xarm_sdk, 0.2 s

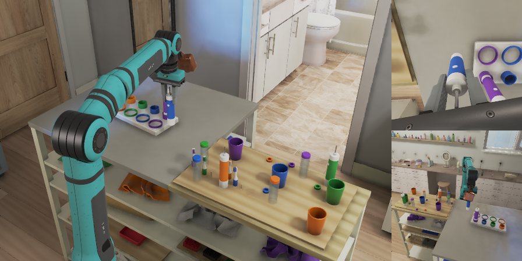R 639 97 1057, 0 -1 -100, -8 100 -1, 30. Base. Camera -548 -732 1856, 72 43 -55, 51 -86 -1
arm.set_servo_cartesian([639.4, 96.7, 1056.9, -179.6, -0.3, -175.4])
arm.set_gripper_position(228)
base.move(0.0, 0.0, 0.0)

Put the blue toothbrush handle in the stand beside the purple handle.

arm.set_servo_cartesian([667.4, 167.2, 1060.7, -180.0, -0.2, -179.4])
arm.set_gripper_position(182)
base.move(-0.2, -0.1, 0.0)
